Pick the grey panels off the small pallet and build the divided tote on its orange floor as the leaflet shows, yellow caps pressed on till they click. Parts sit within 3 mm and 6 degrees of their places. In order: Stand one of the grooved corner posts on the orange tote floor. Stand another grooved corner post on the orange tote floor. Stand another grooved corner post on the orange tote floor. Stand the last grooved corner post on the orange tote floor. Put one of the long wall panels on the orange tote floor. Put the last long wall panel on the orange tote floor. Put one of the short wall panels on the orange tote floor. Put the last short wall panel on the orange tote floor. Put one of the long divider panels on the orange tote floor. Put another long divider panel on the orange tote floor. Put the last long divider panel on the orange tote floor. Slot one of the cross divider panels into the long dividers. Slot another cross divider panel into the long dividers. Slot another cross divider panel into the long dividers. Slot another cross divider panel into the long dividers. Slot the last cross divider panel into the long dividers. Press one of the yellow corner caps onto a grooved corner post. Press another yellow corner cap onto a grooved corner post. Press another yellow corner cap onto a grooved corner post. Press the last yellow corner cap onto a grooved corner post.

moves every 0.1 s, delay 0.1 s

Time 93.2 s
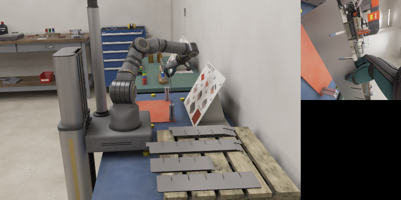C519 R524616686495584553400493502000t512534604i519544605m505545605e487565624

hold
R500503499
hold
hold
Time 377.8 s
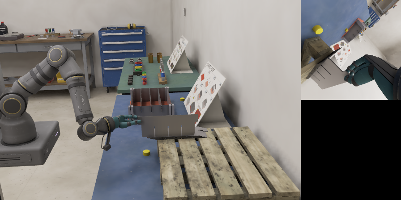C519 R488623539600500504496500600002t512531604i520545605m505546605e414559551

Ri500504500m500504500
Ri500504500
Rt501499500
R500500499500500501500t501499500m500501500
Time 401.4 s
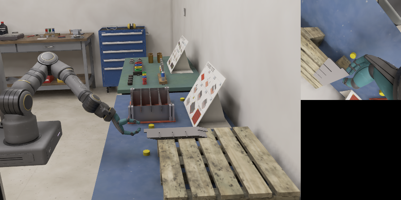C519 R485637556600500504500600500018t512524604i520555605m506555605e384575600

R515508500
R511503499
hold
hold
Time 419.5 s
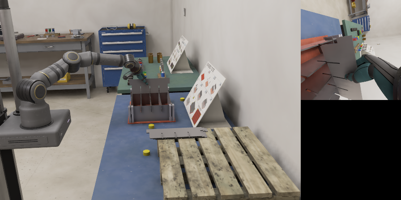C519 R490629699556583506492498600000t513535605i520546605m506546606e400580633

R500520499
R500521499e500510503
R500520499e500510503
R500514499e500509503
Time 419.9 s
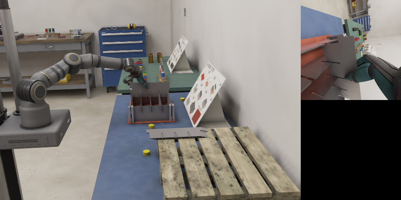C519 R490636699556583506492498600000t513535605i520546605m507545606e400583634

hold
hold
hold
hold
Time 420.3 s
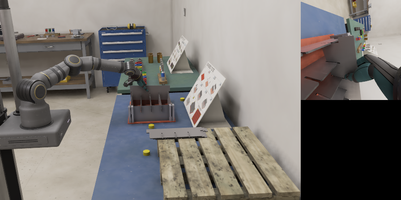C519 R490639699556583506492498600000t513535605i520546605m507545606e400585635

R499501499500499498500
R499503498500499496500
R499505499
R500506499
R500508499
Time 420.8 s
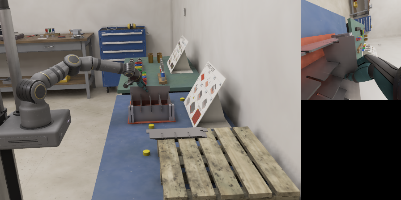C519 R490640699559581507492498600000t513535605i520546605m507545606e399584635

R500508499
R500507499t501518492m498489493
R500505499
R500505499
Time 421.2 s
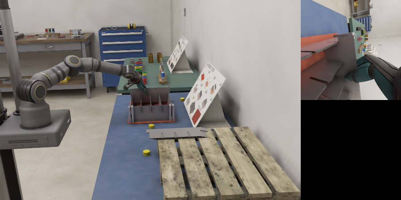C519 R490643699559581507491498600000t513535605i520546605m507545606e400585635

R500505499
hold
hold
hold
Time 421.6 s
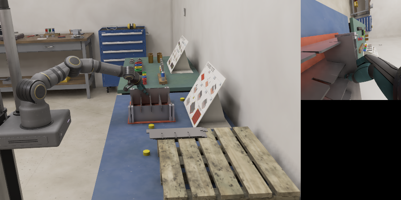C519 R490645699559581507491498600000t513535605i520545605m508545605e400586635

hold
R500505499
R500511499
R500515499
R500516498
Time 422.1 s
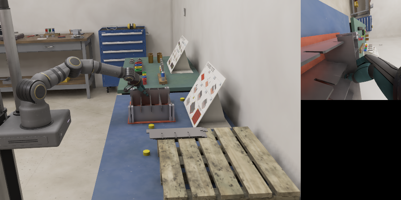C519 R490647699559581506491498600000t513535605i520545605m508545605e400587635

R500513498
R500509499t501514495i498494498m497490495
R500505499t500505498i499498499m499497498
Rt500499500i500501500m500501500
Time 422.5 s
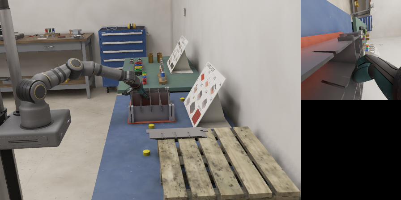C519 R490651699559581507492498600000t513535605i520546605m507545606e401589635

Rt500499500
Rt500498500i500502500m500501500
Rt500498500i500502500m500502499
Rt500493500i500506500m500505499
Rt499491500i500511500m500509499
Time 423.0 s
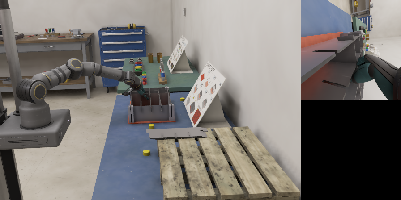C519 R491651699558581507492498600003t514533605i520548605m508548606e401589635

Ri500511499m499507500
Ri500510499m498503500
hold
hold
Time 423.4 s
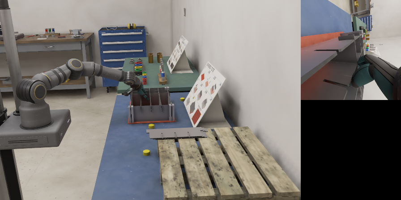C519 R491651699559581507492498600020t513524605i520558604m507556605e401590635

hold
Ri501500501
Ri501499501m499499500
hold
Ri501498501
Ri501498500
Ri501498500
R499495500i501498500m499500501
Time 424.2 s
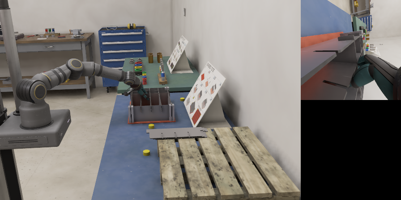C519 R491651699558581506492498600020t513523605i520559606m505555605e401590635

R499487500
R499475500i500498500
R500462499
R501453499
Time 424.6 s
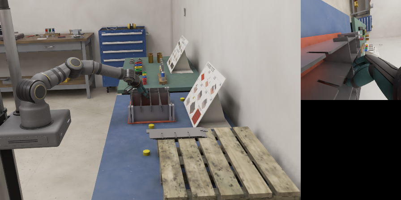C519 R490645699559581507491498600019t513523605i520557606m504555606e400586635

R500446499i500498500m501500500
R500443499
R500444499
R500452499
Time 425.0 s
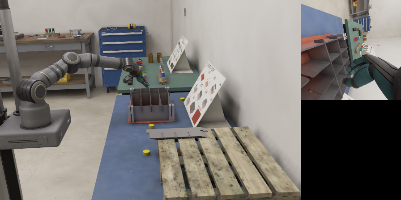C519 R490630699559581507491498600019t513523605i520555606m505555606e399581634

R501463499
R500475499
hold
R500494499
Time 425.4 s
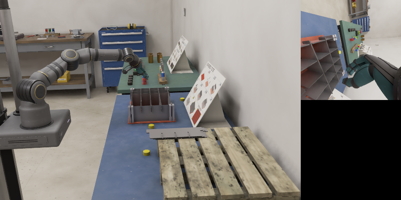C519 R490618699559581506491498600019t513523605i520555606m505555606e399577633

hold
hold
hold
B502496500
B506485500
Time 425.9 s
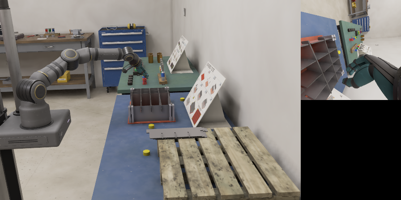C519 R490618699559581506491498600019t513523605i520555606m505555606e399577633

R501499498501500500500 B510472500
B512467500
B510473500
hold
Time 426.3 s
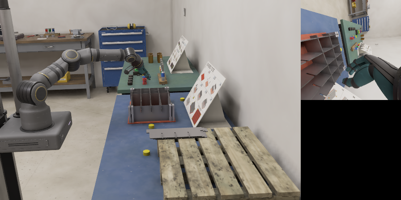C519 R495617689559580507492498600019t513523605i520555606m505555606e403576623

hold
hold
R500499499
hold
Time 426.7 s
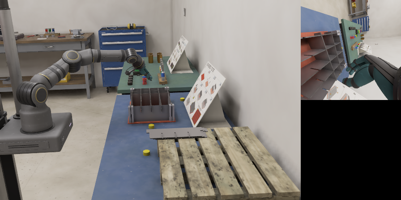C519 R496618687559580507491498600019t513523605i520555606m505555606e404577621

hold
hold
R499499491498496499500
R499500481495491497500
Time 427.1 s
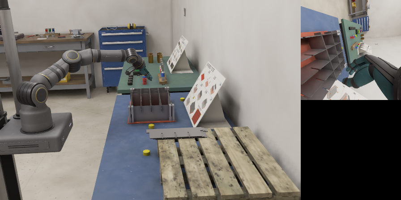C519 R496618686559580507491498600019t513523605i520555606m505555606e404576620

R498500466490483494500
R497501454486476492500
R495502441482468490500
R494503431479463488500
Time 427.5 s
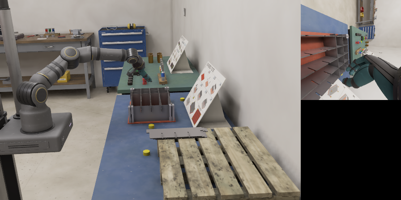C519 R495618676563577510473510596018t513523605i520555606m505555606e403572619

R494504424477460487500
R494505420476460486500
R494506418476463486500
R494506418476466486500
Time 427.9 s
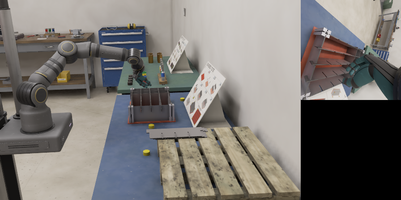C519 R494619653568571520440538570018t513523605i520555606m505555606e403564614

R493507418476471485500e489484493
R493507418477475483500e485484494
R493507417479480482500e481482494
R493507417481485480500
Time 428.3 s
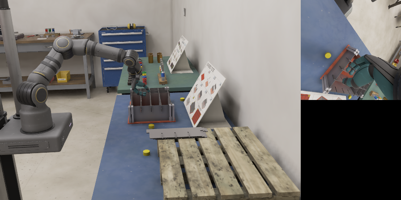C519 R491621627573564526432564536018t513523605i520555606m505555606e400558611

R493508417482491479500
R492509418484496477500
R492509418486501475500
R493509419488504474500e485478475
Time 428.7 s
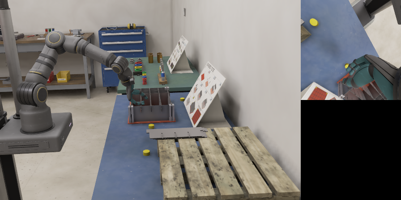C519 R490623601584549524447583516018t513523605i520555606m505555606e393552607

R493509418489507473500e492478469
R492510419489509473500e500483470
R491510422490510474500e509495484
R492510427490510476500e520510505
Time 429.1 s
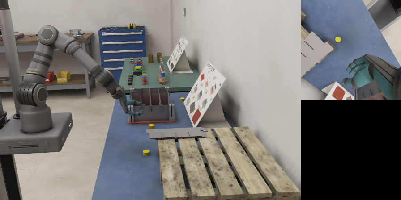C519 R488625576596523515476597508018t513523605i520555606m505555606e390545598

R494507440492508480500
R497504455493506484500
R498501473
hold
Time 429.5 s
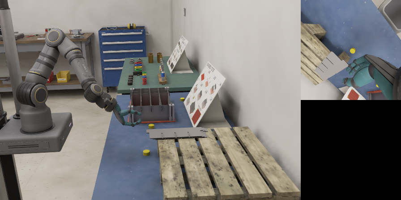C519 R486627557600503505497600501018t513523605i520555606m505555606e397548600

R500500495499501498500
hold
hold
hold
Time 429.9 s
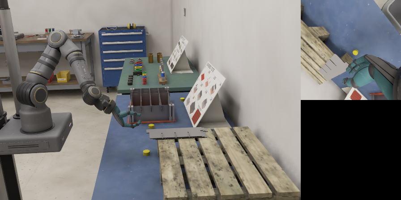C519 R486627555600500504500600500018t513523605i520555606m505555606e399550601

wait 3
R500500500
hold
hold
R501500500
hold
hold
R502509499
R503519499
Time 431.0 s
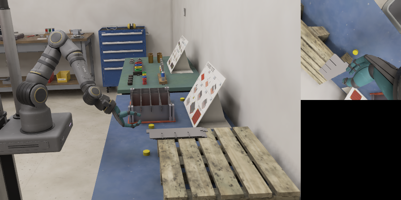C519 R486628556600500504500600500018t513523605i520555606m505555606e400551601

R504531499
R506537499
R509534499
R512527499500499500500
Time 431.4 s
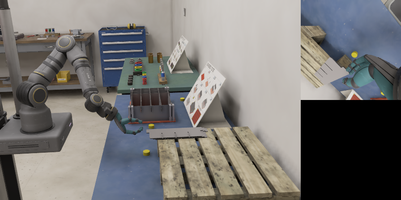C519 R487637556600500504500600500018t513523605i520555606m505555606e406557604

R515516500
R515508500
R511503500
hold
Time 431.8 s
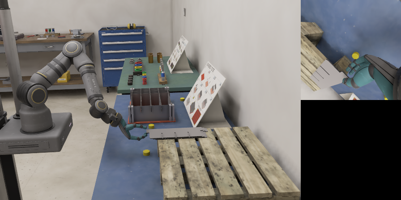C519 R492642556600500505500600500018t513523605i520555606m505555606e412564605

hold
Rt500505500i500496500m500496500
Rt500507500i500494500m500494500
Ri500494499m500494499
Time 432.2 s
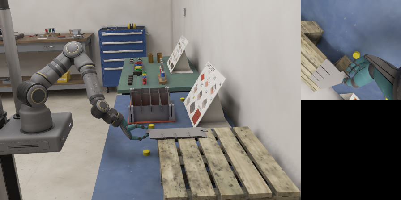C519 R493642556600500505500600500015t513525605i520553606m505553606e413564605

Rt500507499i499494499m500493499
Rt500506500i499494500m500494500
Rt500506500m500495500
Rt500500499i500495500m500498500
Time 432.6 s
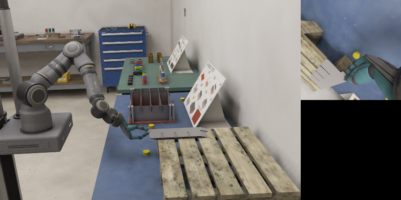C519 R493642556600500505500600500001t513532605i520546606m506546606e413564605

R498500499t501506498i500498499m500497498
R495500499t501512495i499496497m499495496
R493499499t502518493i498494497m499492496
R493499499t501514495i499495498m499494497
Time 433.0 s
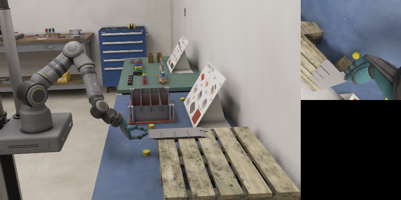C519 R492642556600500505500600500000t513533605i520545605m505544605e413564605

Rt500504499i500498500m500498500
Rt500498500i500500501m500501500
Rt500497500i500501500m500501500
Rt500497500i500502500m500502500
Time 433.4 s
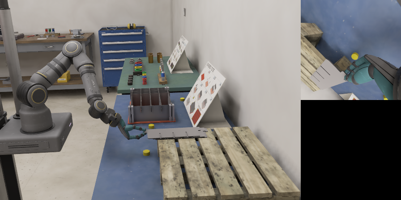C519 R491642556600500505500600500001t513532605i520546606m505546606e412563605

R500500500t500497500i500503499m500503500
Rt500495500i500507500m500506500
Rt500496500i500505500
Rt500498500m500503500
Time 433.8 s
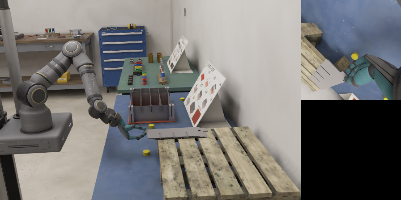C519 R490642556600500505500600500011t512527605i520551606m505551606e412563605

hold
R501500499
R504500499
R507500500t500504500i500496500m500496500
R507500500t500506500i500494500m500494500
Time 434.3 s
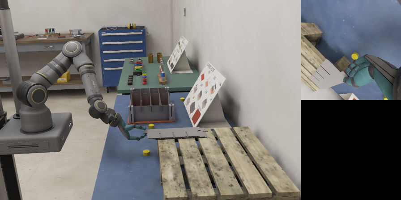C519 R491642556600500505500600500012t512527605i520552606m505552606e412563605

Rt500506500i500494500
Rt500506500i499493500m500494500
Rt500506500m500495500
Rt501505498i499497498m500498498
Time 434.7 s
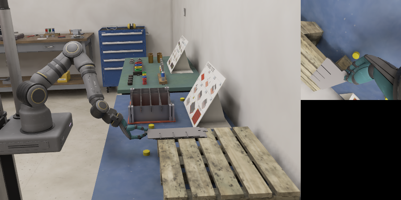C519 R492642556600500505500600500000t512532605i520545606m506545606e413564605

Rt501511495i499495497m499496496
Rt502517492i498493496m499493495
Rt502516493
Ri498492497
hold
R500500501500499500500
R499500504500495500500
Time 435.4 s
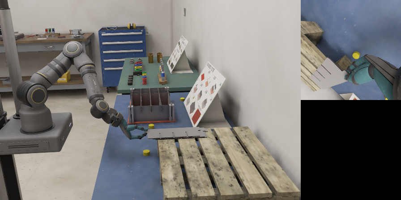C519 R493642556600500505500600500000t512534604i520544605m505545605e413564605

R499499507501493500500
R499497508503492501500
R500494506509494501500
R501488503516498502500
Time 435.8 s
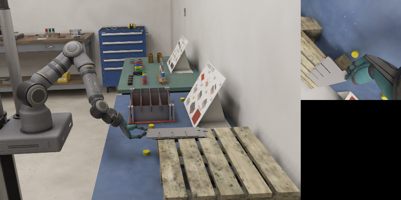C519 R492642558599500512500600502000t513534604i520544605m505545605e413563603

R501484499523502502500
R501481497528505503500
R500480494532506503500
R501479492533505503500
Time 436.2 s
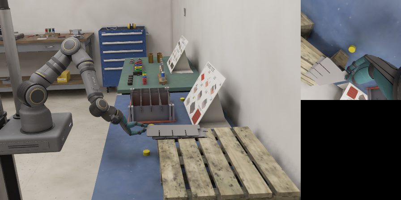C519 R492638558599500510498597522000t512534604i520544605m505545605e413558597

R501480490534504503500
R501481488534502503500
R501483486534501502500
R501485485534500502500
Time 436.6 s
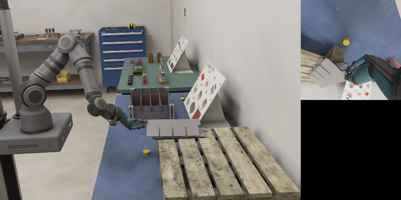C519 R492632556600500505497582557000t512534604i520544605m505545605e414553587

R501487483534500502500e517510471
R501489482534500502500
R501491481534500501500
R501492480534500501500
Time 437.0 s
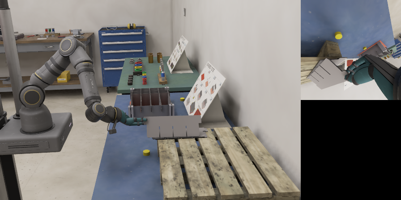C519 R493627550600501505496551586000t512534604i520544605m505545605e420557574

R501494480533500501500
R501496480532500501500
R501498482528500501500
R500499486522500501500
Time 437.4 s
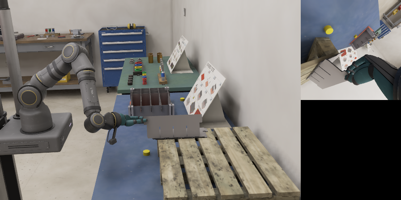C519 R493624544600500505495516599000t512534604i520544605m505545605e425562564

R500500490514500501500
hold
hold
hold
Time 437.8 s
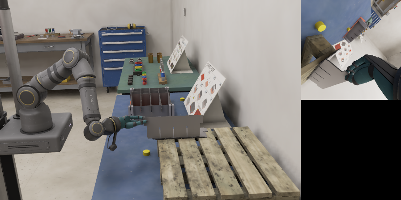C519 R493624541600500505495500600000t511534604i520544605m505545605e426564560

R501501500500500500500
hold
hold
R500501496t504517493m499491495
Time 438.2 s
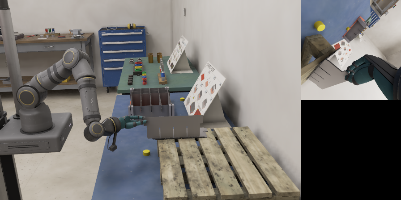C519 R493624540600500505495499600000t511534604i520544605m505545605e426564560

R501501493t503513495i498495498m499493497
Rt501504498i499498499m500498499
Rt500499500i500501500m501501500
Rt500499500m501502500
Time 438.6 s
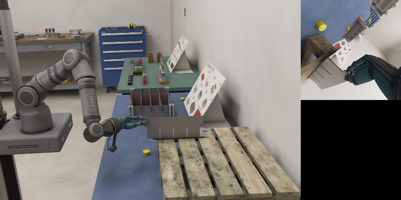C519 R493624539600500505495499600000t511532604i520545605m505545605e426565559

Rt500499500i500502500m500503500
R500501500t500498500i500502500m500503500
Rt500496500i500506500m500505500
Rt501496500
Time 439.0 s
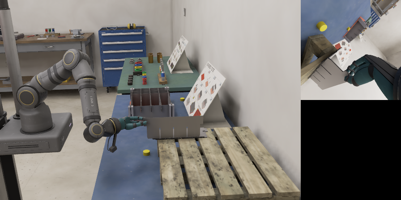C519 R493624539600500505495500600005t511530604i520547605m506549605e426565559

hold
hold
R501500499500500501500
R503499499500500505500
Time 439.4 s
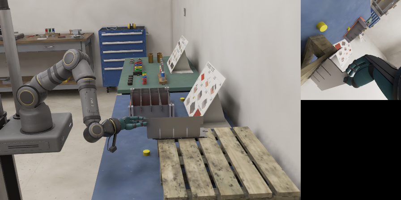C519 R493624539600500505495500600012t512527604i520551605m506552605e426565559

R505498500499500511500
R509497501499500519500
R512496501498500525500
R514496500498501530500
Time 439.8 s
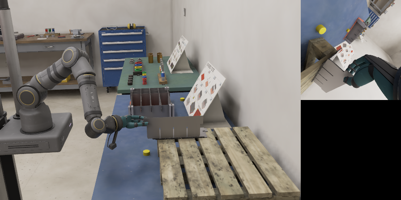C519 R495625539599513505495500600012t512527604i520552605m506552605e425563561

R515496500498501532500
R516496500498501533500
R517497500498501533500
R521497500498501533500
